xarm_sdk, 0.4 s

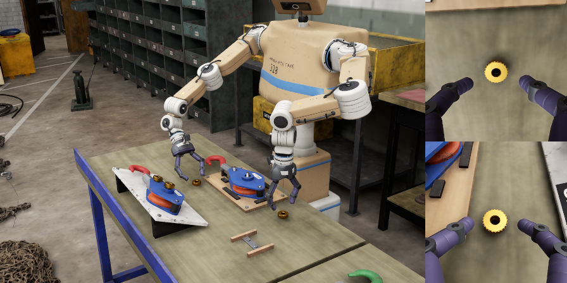R 491 -29 37, -1 76 -65, 100 2 0, 52, tips 0 -35 146, 0 34 147. L 353 348 54, 0 0 -100, -100 -1 0, 55, tips 0 36 146, 0 -36 147. Base. Camera 1146 1408 807, -42 -82 -37, -88 47 -4
right.set_servo_cartesian([491.0, -29.1, 36.6, 179.7, -49.6, 91.2])
right.set_gripper_position(350)
right.move_thumb(0.0, -34.5, 145.6)
right.move_index(0.0, 34.1, 146.9)
left.set_servo_cartesian([352.8, 348.4, 53.6, 179.7, -0.2, -89.5])
left.set_gripper_position(371)
left.move_thumb(0.0, 35.9, 145.6)
left.move_index(0.0, -35.7, 146.5)
base.move(0.0, 0.0, 0.0)

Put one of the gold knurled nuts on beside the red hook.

right.set_servo_cartesian([489.3, -14.8, 13.6, 180.7, -49.8, 90.4])
right.move_thumb(0.0, -34.0, 146.4)
right.move_index(0.0, 34.2, 146.7)
left.set_servo_cartesian([352.5, 348.2, 53.9, 179.7, -0.2, -89.5])
left.move_thumb(0.0, 36.2, 145.7)
left.move_index(0.0, -36.1, 146.6)
base.move(0.0, 0.1, 0.0)
